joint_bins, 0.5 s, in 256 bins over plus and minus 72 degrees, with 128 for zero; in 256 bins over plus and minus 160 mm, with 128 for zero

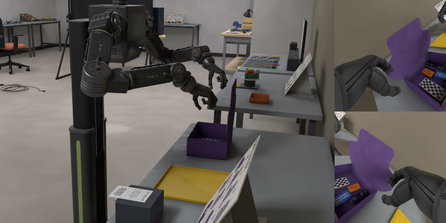R joints 15 61 -33 125 45 -44 36, 462 -182 1055, 10 32 -94, 93 31 20, 32, tips 13 20 104, 19 65 105, 5 63 104, -8 34 55, -18 33 49. L joints 8 50 -19 124 50 -54 22, 464 181 1059, 8 -31 -95, -92 34 -19, 41, tips 13 -12 105, 20 -66 106, 5 -65 105, -8 -34 55, -18 -33 50. Torso joints 888. Base. Camera 672 -1698 1458, -22 94 -27, 97 24 2

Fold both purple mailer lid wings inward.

132 115 136 120 121 113 155 115 128 129 128 128 127 128 128 128 128 128 128 128 128 128 129 133 114 134 121 113 116 159 115 127 124 128 128 128 128 128 130 128 128 128 129 129 128 128 128 128 128 128
